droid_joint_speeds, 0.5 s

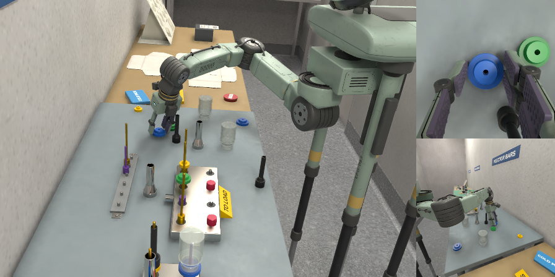R joints 78 101 -84 116 83 -97 -73, 669 -221 30, 13 -33 -94, -94 -35 0, 45. Torso joints 606. Base. Camera 883 1099 715, -25 -85 -47, -97 24 7

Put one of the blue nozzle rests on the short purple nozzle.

[0.00, 0.21, 0.36, -0.15, 0.30, -0.13, -0.40, 0.70, 0.002, 0.000, 0.000, 0.000]
